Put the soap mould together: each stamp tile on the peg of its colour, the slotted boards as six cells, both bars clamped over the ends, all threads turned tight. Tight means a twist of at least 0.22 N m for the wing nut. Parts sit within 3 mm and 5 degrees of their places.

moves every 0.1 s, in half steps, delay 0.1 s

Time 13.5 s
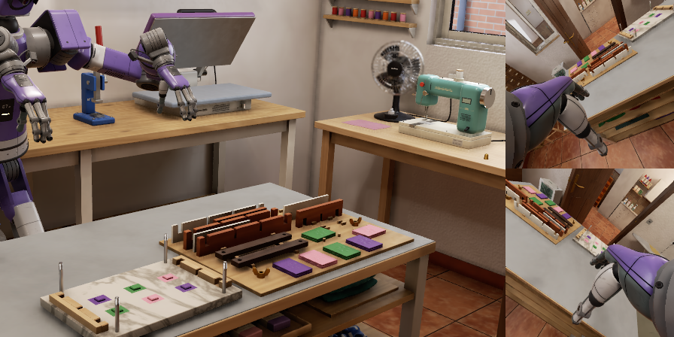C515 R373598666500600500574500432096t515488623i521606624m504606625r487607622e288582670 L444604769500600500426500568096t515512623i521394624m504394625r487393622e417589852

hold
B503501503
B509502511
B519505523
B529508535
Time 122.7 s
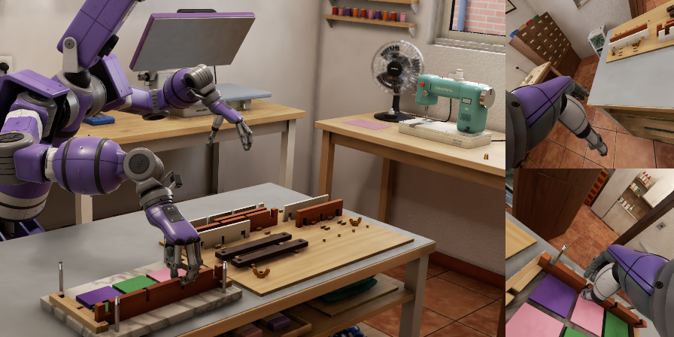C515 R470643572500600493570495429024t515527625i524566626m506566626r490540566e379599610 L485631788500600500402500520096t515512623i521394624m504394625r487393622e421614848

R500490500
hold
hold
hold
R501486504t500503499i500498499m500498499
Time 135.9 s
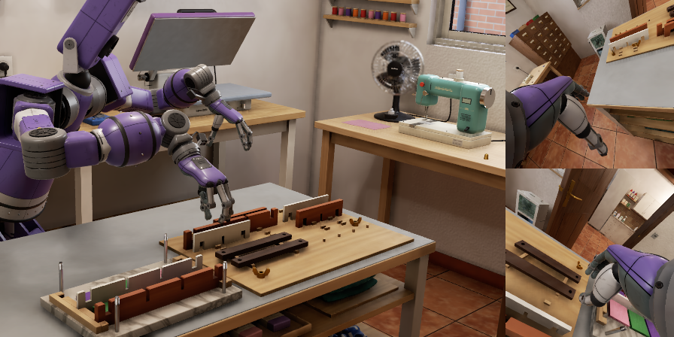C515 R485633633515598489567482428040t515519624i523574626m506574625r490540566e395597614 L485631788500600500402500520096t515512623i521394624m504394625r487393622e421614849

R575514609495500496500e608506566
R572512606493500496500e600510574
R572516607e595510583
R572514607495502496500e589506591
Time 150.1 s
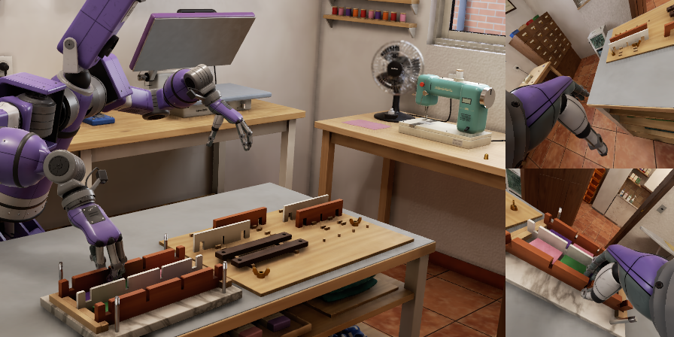C515 R433647580507600504569498428022t515528625i524565626m506565625r490540565e340590613 L485631788500600500402500520096t515512623i521394624m504394625r487393622e421614849

R500484500
R500464500
R499440502
R503424505
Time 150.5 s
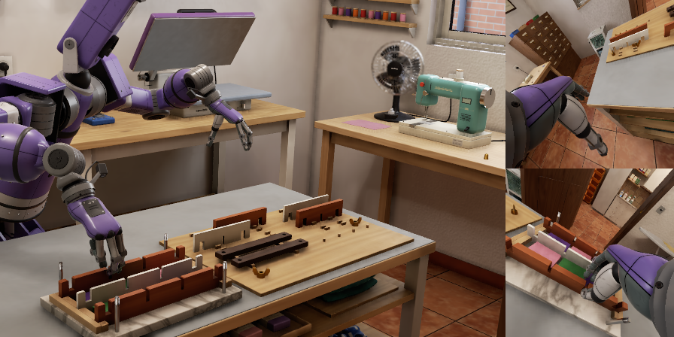C515 R433642580507600504569498428022t515528625i524566626m506565625r490540565e339590614 L485631788500600500402500520096t515512623i521394624m504394625r487393622e421614849

R515420519
R531434538
R552466565499500502500
R567494585499502504500
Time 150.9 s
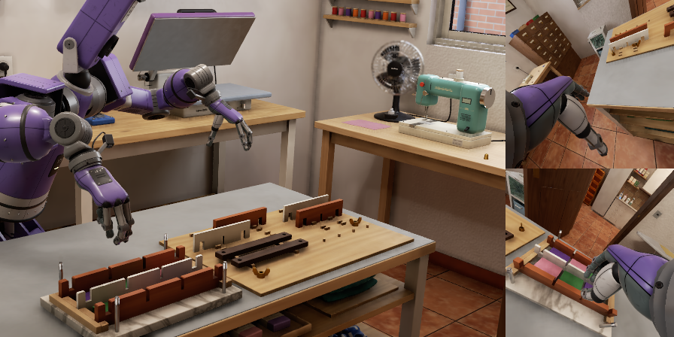C515 R437627586507600504569498428022t515528625i524566626m506565625r490540565e341589613 L485631788500600500402500520096t515512623i521394624m504394625r487393622e421614849

R577514596
R576520598499502504500
R576522598
R578522599499500502500e606514492
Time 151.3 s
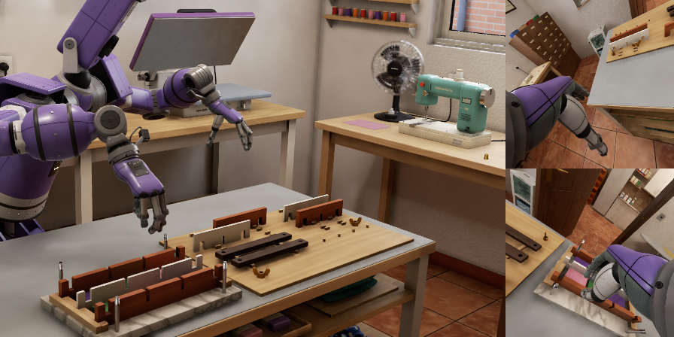C515 R452630606504600503568499427022t515528625i524566626m506565625r490540566e357591609 L485631788500600500402500520096t515512623i521394624m504394625r487393622e421614849

R577522596499500502500e610510502
R577520596498502501500e612510509
R578522601497502503500
R576520598
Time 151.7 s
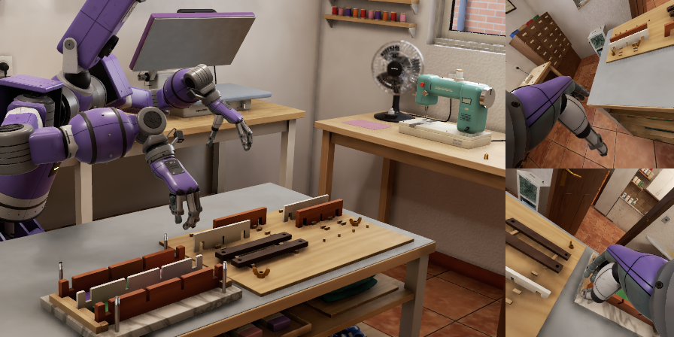C515 R468635626503600502567499426022t515528625i524566626m506565625r490540566e379594609 L485631788500600500402500520096t515512623i521394624m504394625r487393622e421614849

R578520599499500502500
R576522598499502502500
R568520590499502502500e599506553
R561518579
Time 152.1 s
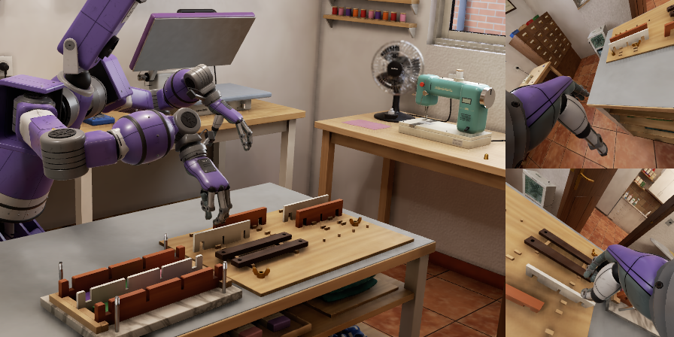C515 R484639646501600501566500425022t515528625i524566626m506565625r490540566e403598617 L485631788500600500402500520096t515512623i521394624m504394625r487393622e421614849

R544512556498500501500
R527510537
R514504516500500500500
hold
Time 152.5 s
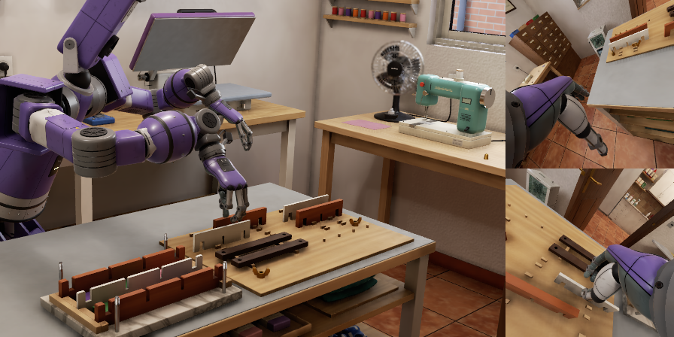C515 R492641657499600500566500425022t515528625i524566626m506565625r490540566e417598627 L485631788500600500402500520096t515512623i521394624m504394625r487393622e421614849

hold
hold
R500510500
R498522499
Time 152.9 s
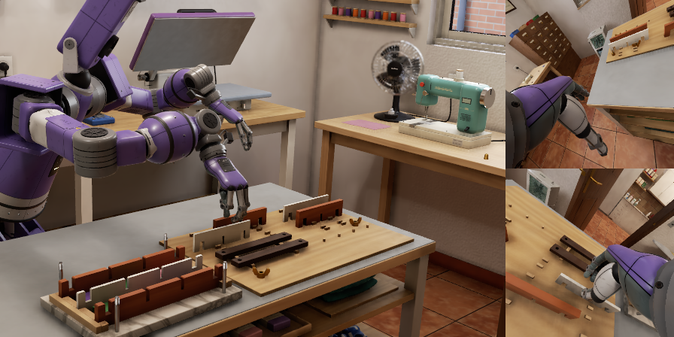C515 R492641657500600500566500425022t515528625i524566626m506565625r490540566e418599627 L485631788500600500402500520096t515512623i521394624m504394625r487393622e421614849

R498532499
R498532499
R500528500
R500520500
